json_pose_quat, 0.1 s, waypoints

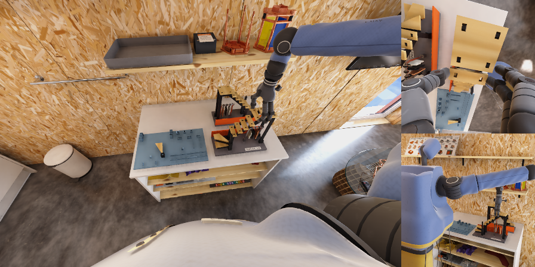R 666 -425 284, -3 1 -100, -99 -12 3, 88, tips 0 -51 176, 15 68 178, -15 51 179. Head -9 52. Camera 130 -20 843, 61 -9 -79, -15 -99 -1
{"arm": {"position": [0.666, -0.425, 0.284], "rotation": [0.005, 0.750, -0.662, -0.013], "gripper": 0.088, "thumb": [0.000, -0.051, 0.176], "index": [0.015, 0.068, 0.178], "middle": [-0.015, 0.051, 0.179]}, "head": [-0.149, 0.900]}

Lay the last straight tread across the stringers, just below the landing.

{"arm": {"position": [0.667, -0.429, 0.281], "rotation": [0.007, 0.749, -0.662, -0.010], "gripper": 0.073, "thumb": [0.000, -0.038, 0.174], "index": [0.015, 0.069, 0.178], "middle": [-0.015, 0.034, 0.177]}, "head": [-0.133, 0.893]}
